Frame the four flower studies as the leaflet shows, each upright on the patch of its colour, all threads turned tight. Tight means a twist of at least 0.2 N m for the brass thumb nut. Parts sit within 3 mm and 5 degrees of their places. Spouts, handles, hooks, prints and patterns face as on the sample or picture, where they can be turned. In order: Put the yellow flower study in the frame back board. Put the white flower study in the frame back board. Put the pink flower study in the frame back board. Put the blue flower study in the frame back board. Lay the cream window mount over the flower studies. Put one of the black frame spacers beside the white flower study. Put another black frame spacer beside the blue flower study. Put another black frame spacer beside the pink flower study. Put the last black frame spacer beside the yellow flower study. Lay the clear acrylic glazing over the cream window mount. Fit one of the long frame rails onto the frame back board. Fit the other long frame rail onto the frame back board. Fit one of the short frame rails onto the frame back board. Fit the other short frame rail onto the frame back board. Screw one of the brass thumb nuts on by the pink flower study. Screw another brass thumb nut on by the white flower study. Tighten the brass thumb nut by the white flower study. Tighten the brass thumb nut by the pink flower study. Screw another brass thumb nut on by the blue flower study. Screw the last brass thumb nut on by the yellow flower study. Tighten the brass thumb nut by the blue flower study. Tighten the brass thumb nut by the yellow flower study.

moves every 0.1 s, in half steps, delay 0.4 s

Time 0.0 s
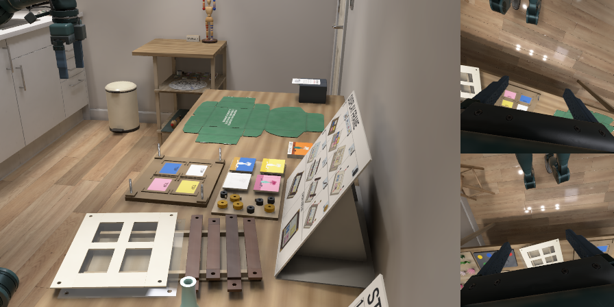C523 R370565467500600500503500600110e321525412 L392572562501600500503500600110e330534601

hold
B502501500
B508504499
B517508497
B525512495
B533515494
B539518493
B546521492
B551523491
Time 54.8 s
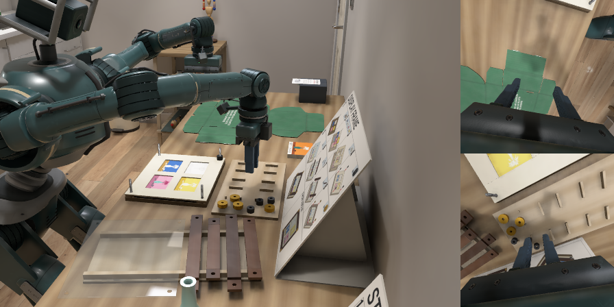C523 R512621516500600500535500594023e455561467 L476606621501600500401501516067e423575670

hold
hold
hold
R500514500
R500530500
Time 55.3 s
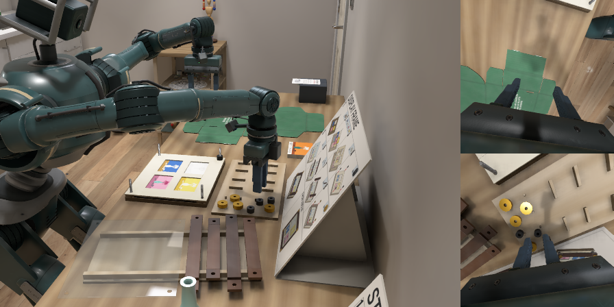C523 R516629508500600500538500593023e455565464 L476606621501600500401501516067e423575670

R500536500
R500532500502500500500
R500526500e502508500
R500520498e500500502
R500512502e500502502
hold
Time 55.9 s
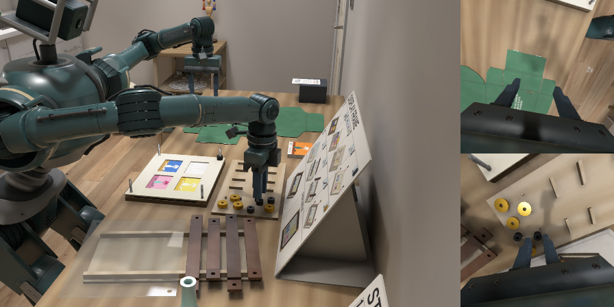C523 R516634508500600499538501592023e456568464 L476606621501600500401501516067e423575670

R500500500
hold
R500500500500500500484
R500500500
hold
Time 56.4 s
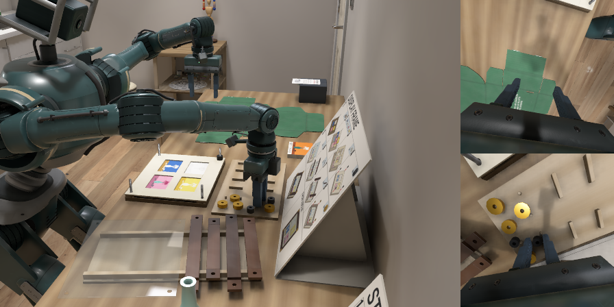C523 R516639508500600500538500593023e456569464 L476606621501600500401501516067e423575670

hold
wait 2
R500478500
R498452500
R495426505
R486416514
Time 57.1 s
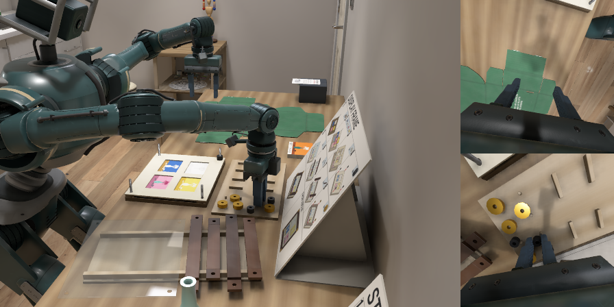C523 R516639508500600500538500593017e456569464 L476606621501600500401501516067e423575670

R461440538500496500500
R437476560498494500500
R424496571498492500500
R422500573500492502500e494476513
R422500573502492502500e495474519
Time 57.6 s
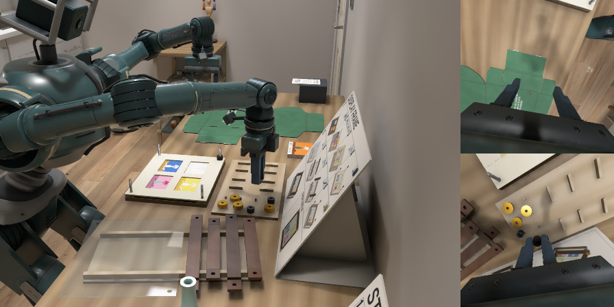C523 R513623510501600500538499593017e455562464 L476606621501600500401501516067e423575670

R422500573502494500500
R424500573500494500500
R424500573500492502500
R424500573500492502500
R422500573500492500500
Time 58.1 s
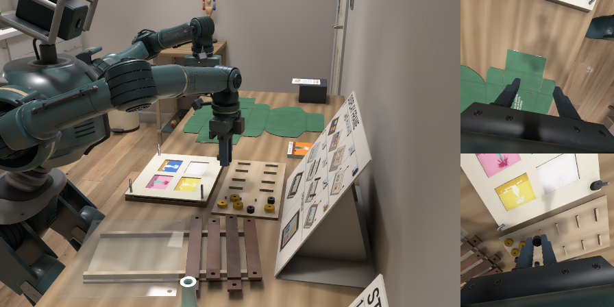C523 R492621529500600500531500595017e453555466 L476606621501600500401501516067e423575670

R422500573500492500500e494482554
R422500573502494500500e491482558
R424500573502494502500e491488560
R424500571500492502500
R424500573500492500500
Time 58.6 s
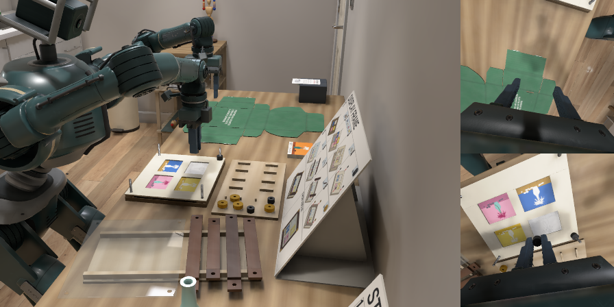C523 R469622551501600499523501597017e452549480 L476606621501600500401501516067e423575670

R428500568500494500500
R452502546500496500500
R482504517
hold
hold
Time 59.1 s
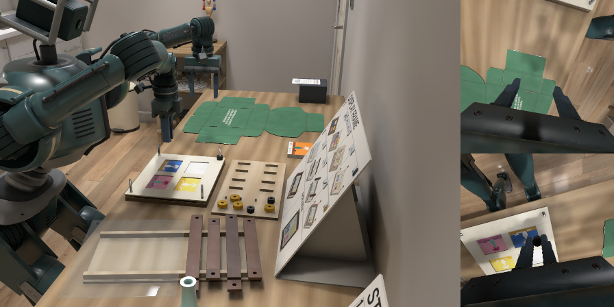C523 R450622569500600499518501598017e450547495 L476606621501600500401501516067e423575670

hold
L503500518
L505500534
L504500528
L502500510
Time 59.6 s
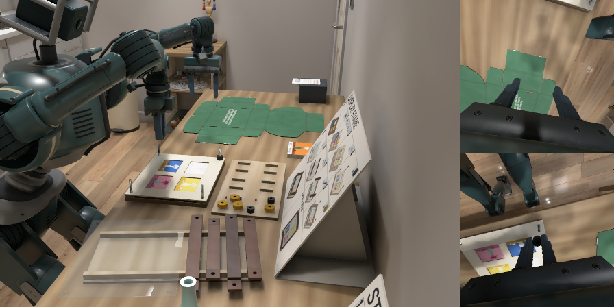C523 R446622573500600499517501599017e448547501 L476606621501600500401501516067e423575670

hold
hold
hold
L500502500
R500502500e502490502 Le498492500
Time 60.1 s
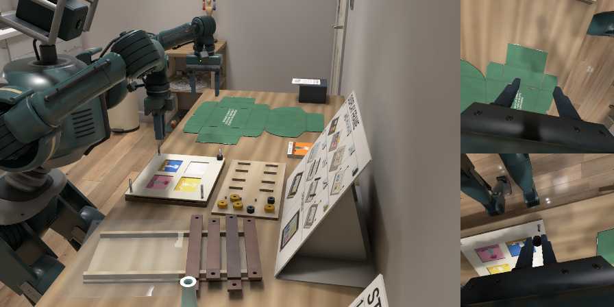C523 R446622573500600499516501599017e448547501 L476606626501600500401501516067e421578670

Re505484503 Le494484503
Re505482505 Le494482503
Re505480505 Le494482503
Re505478507 Le492478503
Re505476507 Le492474503
Re505478507 Le492476503
R500500500e505480507 L500500500e494476501
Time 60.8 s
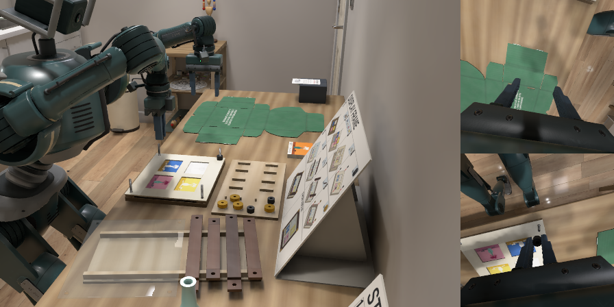C523 R446622573500600499516501599017e449545501 L476606626501600500401501516067e420575671

Re505484505 Le494480501
R500498500e503486504 L500498500e496484501
Re502490502 Le498490500
hold
hold
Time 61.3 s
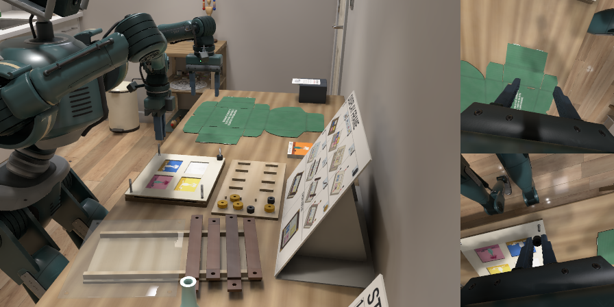C523 R446623573500600499517501599017e450539504 L476606626501600500401501516067e418569671

hold
hold
R493500507502498500500
R486504512
R487510510
R495512505
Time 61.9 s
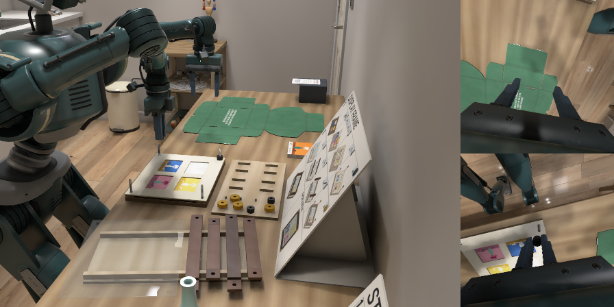C523 R446622573500600499517501599017e451537505 L476606626501600500401501516067e418566671

R498510502
hold
R500500500
hold
hold
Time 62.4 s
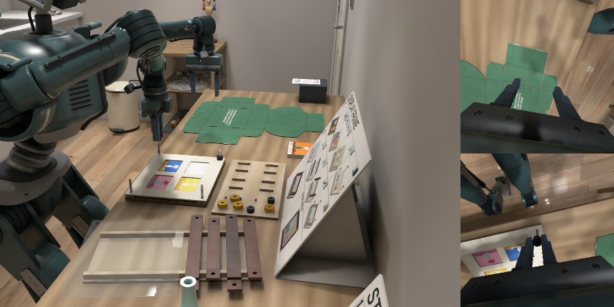C523 R444624574501600500516500599017e450538507 L476606626501600500401501516067e418566671

R500504500
R500508500
R500510500
R500512500500500502500
R500512500
R500510500e504512501
R500510500e506514499
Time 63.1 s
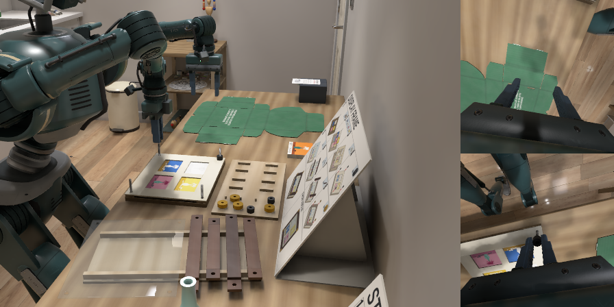C523 R444626575501600500516500599017e451539507 L476606626501600500401501516067e418566671

R500510500e506516499
R500510500e506516499
R500510500e504514501
R500510500e504512501
R500510500e504514501
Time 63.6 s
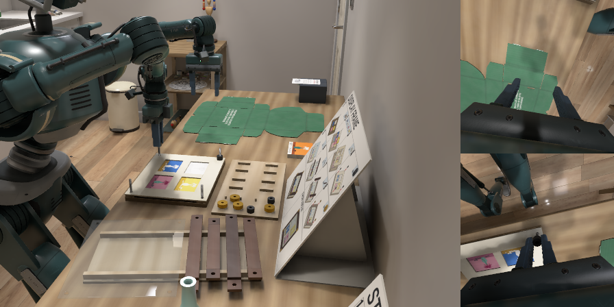C523 R444629575500600500516500599017e452541507 L476606626501600500401501516067e418566671

R500510500e504514501
R500512500e504516501
R500512500e504516501
R500510500e504514499
R500510500e504514499
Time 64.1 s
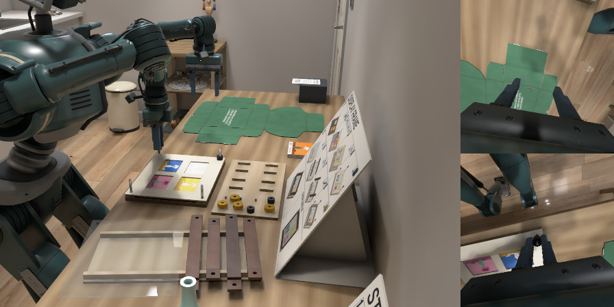C523 R444632575500600500516500599017e453545507 L476606626501600500401501516067e418566671

R500510500e504512497
R500510498e502512502
R500510498e502512502
R500506500
hold
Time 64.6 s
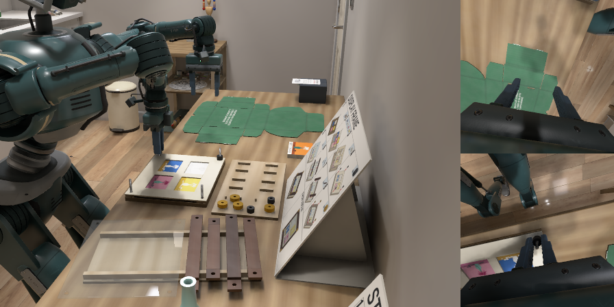C523 R444635575500600500516500599017e454549507 L476606626501600500401501516067e418566671

R500500500
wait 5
R500500500500500500510
R500500500500500500506
hold
hold
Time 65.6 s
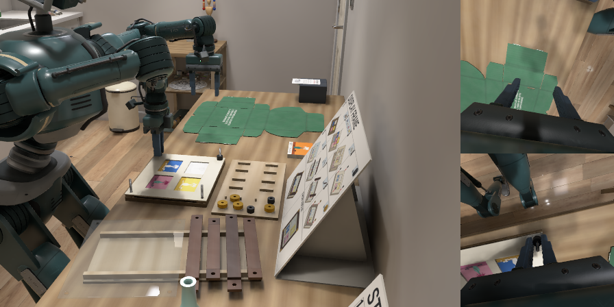C523 R444636574500600500516500599017e455551506 L476606626501600500401501516067e418566671

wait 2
R500478500
R502456500
R513438490
R527430478
R550454458
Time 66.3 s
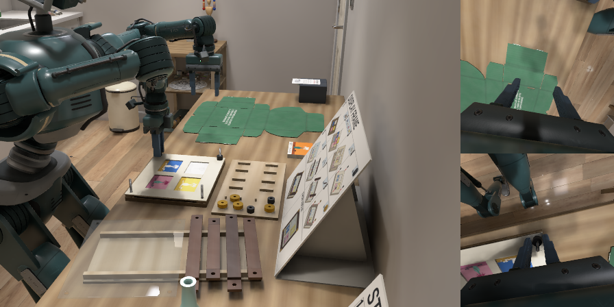C523 R444636574500600500516500599023e455551506 L476606626501600500401501516067e418566671

R570484443
R581500435
R581502435
R579502433498502500500
R579502433
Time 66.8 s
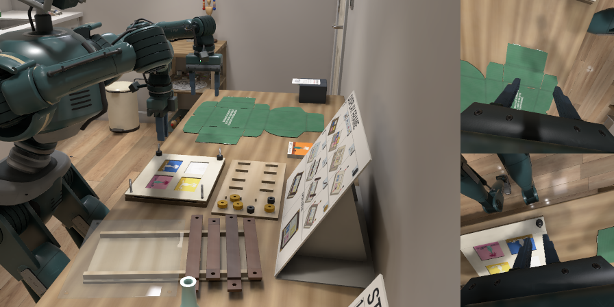C523 R450622570500600501516499599023e455544498 L476606626501600500401501516067e418566671

R579502435e499502452
R581500435e497502456
R581498435e500512460
R581500435e501518465
R579502435e500516472
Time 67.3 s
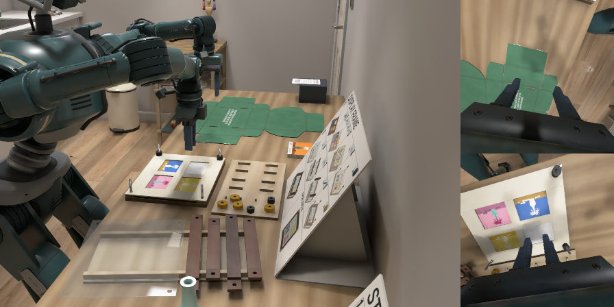C523 R472622552499600500516500599023e458547481 L476606626501600500401501516067e418566671

R579502435500502498500e501518478
R579500435e502516486
R581500433e503518491
R579500435e504520499
R577504437e505522509
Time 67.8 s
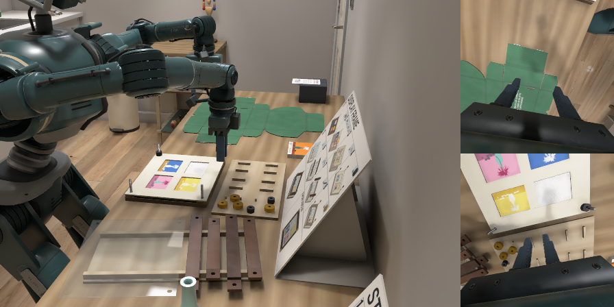C523 R496622532499600500517500599023e457551469 L476606626501600500401501516067e418566671

R566518445
R554530457500502500500
R531536477
R509534495
R500520500
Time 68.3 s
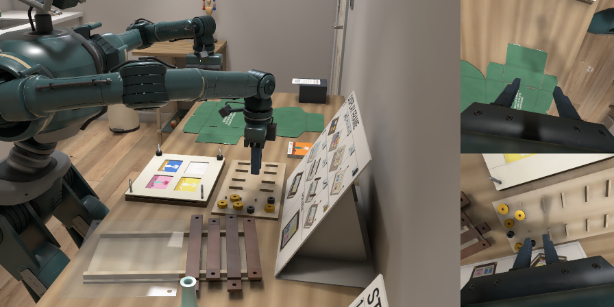C523 R516622516500600501517500598023e458556469 L476606626501600500401501516067e418566671

hold
hold
hold
R502514500
R502528500
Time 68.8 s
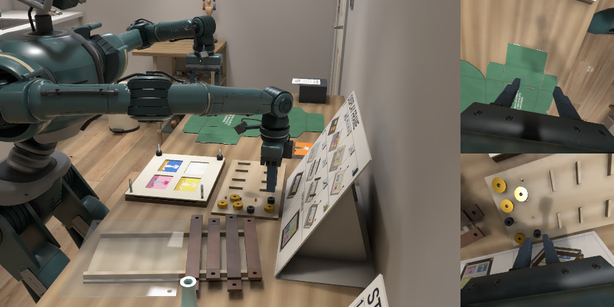C523 R523630510499600501518499598023e459563472 L476606626501600500401501516067e418566671

R500534500
R498530500
R500526502
R500520502
R500512500
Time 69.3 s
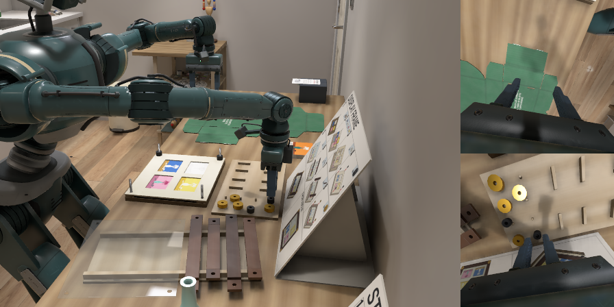C523 R523634510499600501518500598023e460564472 L476606626501600500401501516067e418566671

R500504498500500498500
R500500500
hold
hold
hold
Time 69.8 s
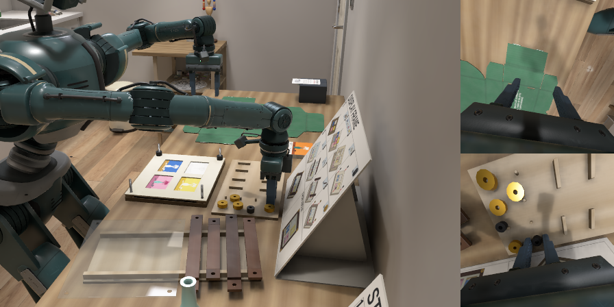C523 R523639510500600501518500598023e460568473 L476606626501600500401501516067e418566671

R500500500500500500485
hold
hold
hold
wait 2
R500478500
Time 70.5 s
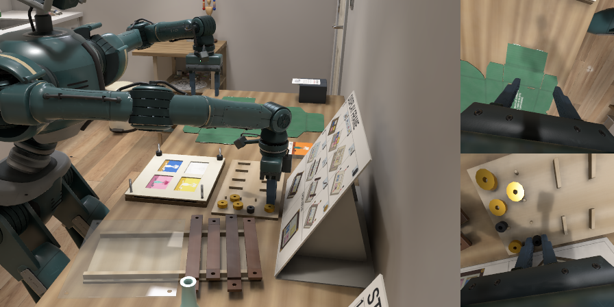C523 R523639510500600500518500598017e460568473 L476606626501600500401501516067e418566671

R498452500
R492424501
R478416501
R446440502
R410476506500498502500
R394496506e476460437
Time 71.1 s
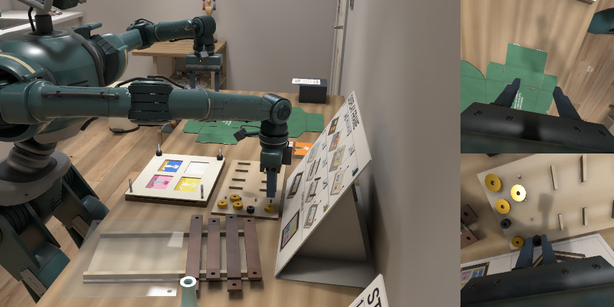C523 R522629510501600500518500598017e459562471 L476606626501600500401501516067e418566671

R392500509
R390500509
R390502509
R394502508
R392502509498498502500
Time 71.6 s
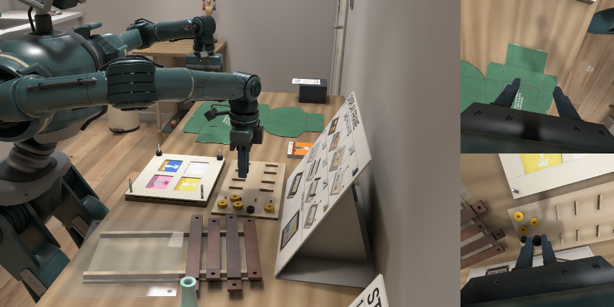C523 R503621511501600500517500599017e455552458 L476606626501600500401501516067e418566671

R392502509e483478482
R392500509e483474484
R392500509
R392502509500498500500
R392502511
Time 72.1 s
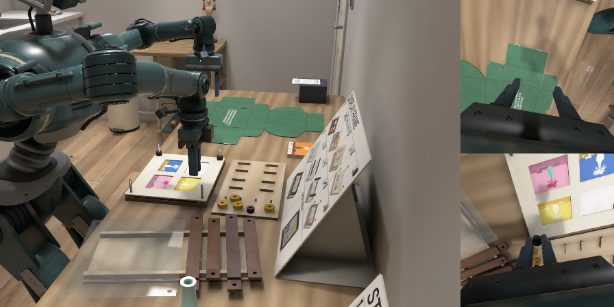C523 R473621514500600499516501599017e448546447 L476606626501600500401501516067e418566671

R398502510e502484516
R424512506e507490517
R456522503e510504515
R480516503e509508507
R494506501e504502499
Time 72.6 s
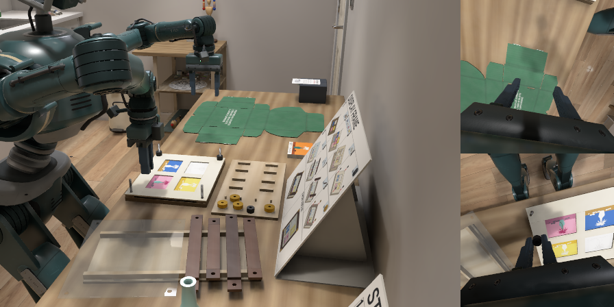C523 R444622516501600499515501599017e446541446 L476606626501600500401501516067e418566671

Re502502498
hold
hold
R502504502
R502508502502500500500
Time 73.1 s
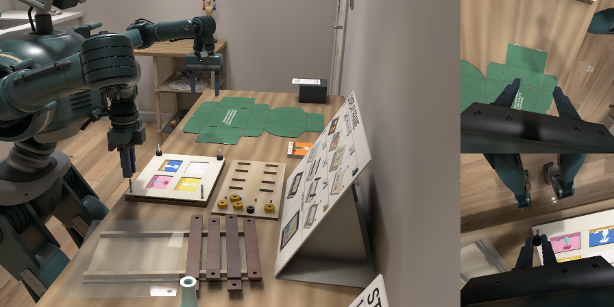C523 R435625516500600499515501599017e447540449 L476606626501600500401501516067e418566671

R500510500
R500512498
R500512500
R500510500
R500510500
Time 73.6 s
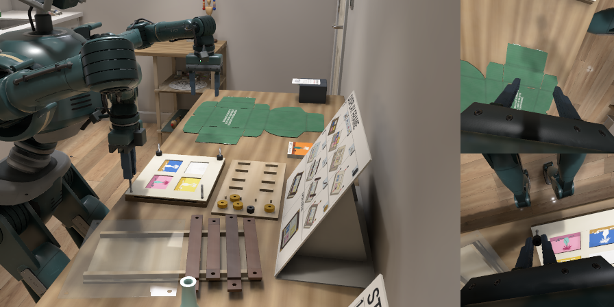C523 R435626517501600500515500599017e448541449 L476606626501600500401501516067e418566671

R500510500
R500512500
R500512500
R500510500
R500510500
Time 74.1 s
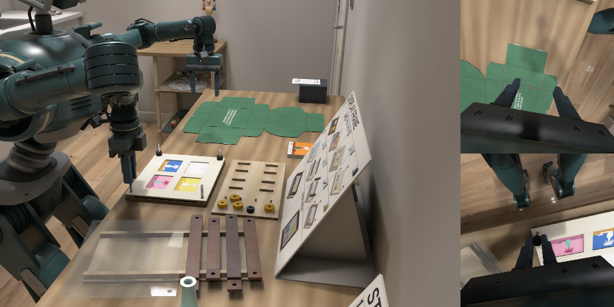C523 R435629517501600500515500599017e449543450 L476606626501600500401501516067e418566671

R500510500e503500506
R500510500
R500510500
R500510500
R500510500
